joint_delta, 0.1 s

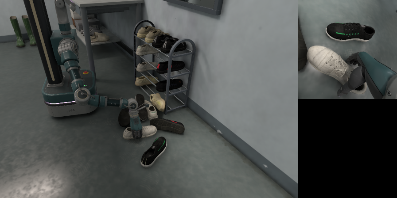R joints 13 52 -18 71 36 -73 84, 464 -501 48, -1 32 -95, 13 -94 -32, 93, tips 12 -13 122, 21 95 126, 4 95 126, -12 95 121, -27 94 107. Torso joints 51. Base. Camera 270 -1539 1057, 21 80 -57, 97 -24 2

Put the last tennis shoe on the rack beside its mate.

R433513530554476549568499t499500500i500500500m500500501r500500500l500500501 B500500500
